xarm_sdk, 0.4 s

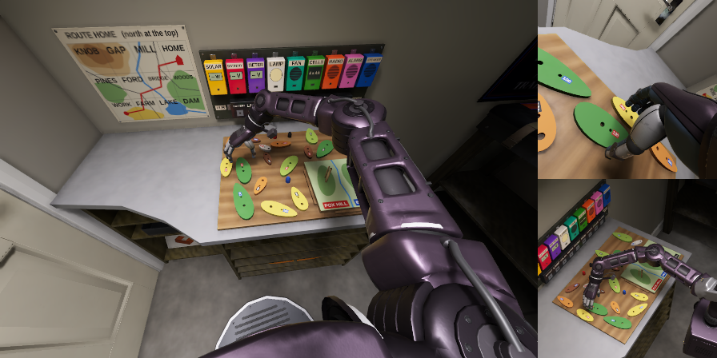R 590 -69 75, 1 0 -100, 6 100 0, 67, tips 13 0 105, 18 79 105, 3 79 105, -10 80 102, -23 79 90. Base. Head -17 50. Camera 125 -24 504, 61 -19 -77, -29 -96 0
arm.set_servo_cartesian([590.1, -69.2, 74.9, -179.8, 0.4, 176.5])
arm.set_gripper_position(702)
arm.move_thumb(12.7, -0.4, 104.7)
arm.move_index(17.8, 78.6, 105.0)
arm.move_middle(2.8, 79.1, 105.2)
arm.move_ring(-10.4, 79.7, 102.2)
arm.move_little(-23.5, 79.3, 90.1)
base.move(0.0, 0.0, 0.0)
head.move(-17.0, 49.9)

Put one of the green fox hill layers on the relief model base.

arm.set_servo_cartesian([586.3, -69.8, 65.5, -180.0, 0.3, 176.6])
arm.set_gripper_position(705)
arm.move_thumb(12.7, -0.5, 103.9)
arm.move_index(17.8, 78.6, 104.9)
arm.move_middle(2.8, 79.2, 105.2)
arm.move_ring(-10.5, 79.5, 102.2)
arm.move_little(-23.6, 80.6, 89.5)
base.move(0.1, -0.2, 0.0)
